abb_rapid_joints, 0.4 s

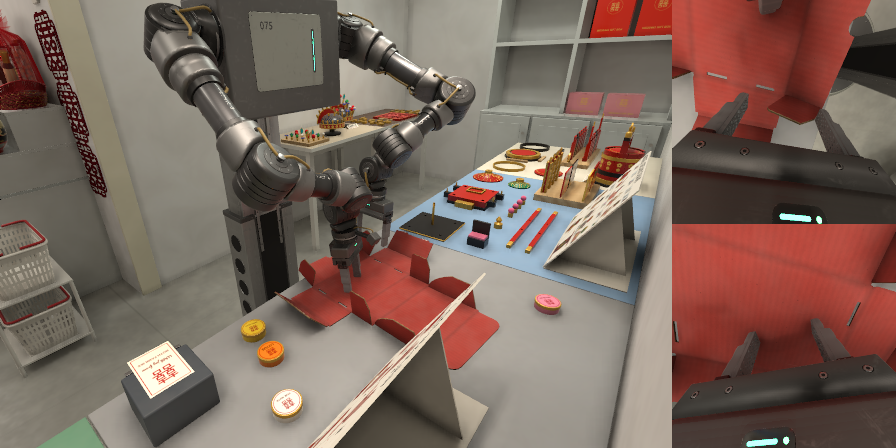R joints 51 5 -105 87 -65 -46 143, 348 -25 17, 14 2 -99, 41 -91 4, 70. L joints 63 18 -119 114 -58 -37 89, 289 122 72, -2 -9 -100, -100 1 2, 91. Torso joints 931. Base. Camera 918 -626 577, -65 63 -43, 71 71 -4
T_ROB_R: MoveAbsJ [50.5,4.5,-105.0,86.7,-65.1,-45.6,143.2], vmax, fine, tool0;
T_ROB_R: g_MoveTo 69.9;
T_ROB_L: MoveAbsJ [63.4,18.3,-119.3,113.8,-58.0,-37.0,88.8], vmax, fine, tool0;
T_ROB_L: g_MoveTo 91.0;
Set_torso [931.0];
Set_base [0.0,0.0,0.0];

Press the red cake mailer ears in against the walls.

T_ROB_R: MoveAbsJ [49.9,3.5,-105.8,84.6,-65.0,-46.0,142.8], vmax, fine, tool0;
T_ROB_R: g_MoveTo 70.5;
T_ROB_L: MoveAbsJ [66.6,19.3,-116.5,107.5,-57.0,-30.5,82.4], vmax, fine, tool0;
T_ROB_L: g_MoveTo 89.9;
Set_torso [929.8];
Set_base [0.1,0.0,0.0];
